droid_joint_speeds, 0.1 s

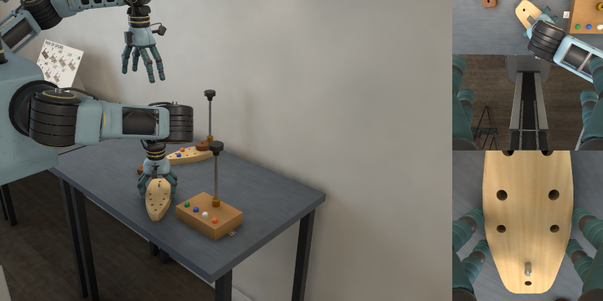R joints 76 14 -109 78 -100 66 112, 457 -29 28, 0 0 -100, -73 68 0, 76, tips 19 -45 131, 19 46 132, -19 47 132, -19 -46 132. L joints 120 13 -96 77 -62 98 -25, 459 11 423, 0 0 -100, 0 -100 0, 112, tips 19 66 131, 19 -66 131, -19 -66 131, -19 66 131. Torso joints 766. Base. Camera -271 -1000 764, 66 61 -44, 68 -73 1

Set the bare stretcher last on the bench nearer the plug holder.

[0.03, 0.03, 0.00, 0.09, -0.02, 0.01, 0.06, 0.29, 0.002, -0.025, -0.002, 0.000, 0.022, -0.001, 0.000, 0.022, 0.000, 0.000, -0.025, 0.000, 0.02, 0.02, 0.01, 0.06, 0.01, -0.01, 0.04, 0.00, 0.000, 0.000, 0.000, 0.000, 0.000, 0.000, 0.000, 0.000, 0.000, 0.000, 0.000, 0.000, 0.001, 0.000, 0.000, 0.00]
